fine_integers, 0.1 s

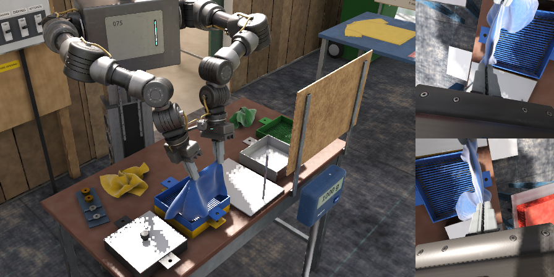R 680 -14 221, 21 28 -94, 90 33 30, 2. L 642 92 221, 34 -7 -94, -89 -33 -30, 2. Base. Camera 1642 -436 1049, -75 36 -55, 43 90 1
68023,-1422,22077,17248,25490,5553,210,64151,9197,22095,-24056,17227,-4909,216,0,0,0

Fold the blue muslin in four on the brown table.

67499,-1338,24459,17032,25346,5928,0,63624,9264,24518,-23787,17114,-5164,0,-10,0,6
